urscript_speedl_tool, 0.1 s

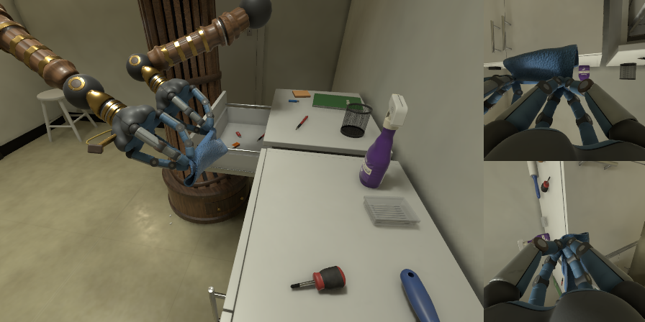R -142 324 450, 82 47 -32, -5 62 78, 0, tips 0 -8 177, 10 0 183, 0 9 180, -19 -1 178. L -107 322 614, 73 47 -49, 11 63 77, 1, tips 0 8 180, 9 -1 182, -1 -12 180, -12 -6 178. Camera 1223, 0 59 81, 100 1 0

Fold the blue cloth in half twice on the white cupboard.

speedl(in_tool([0.000, 0.000, 0.000, 0.00, 0.00, 0.00]), a=5) # right
rq_move(255) # right
set_thumb([0.000, 0.000, 0.000]) # right
set_index([0.000, 0.000, 0.000]) # right
set_middle([0.000, 0.000, 0.000]) # right
set_ring([0.000, 0.000, 0.000]) # right
speedl(in_tool([0.000, 0.000, 0.000, 0.00, 0.00, 0.00]), a=5) # left
rq_move(255) # left
set_thumb([0.000, 0.000, 0.000]) # left
set_index([0.000, 0.000, 0.000]) # left
set_middle([0.000, 0.000, 0.000]) # left
set_ring([0.000, 0.000, 0.000]) # left
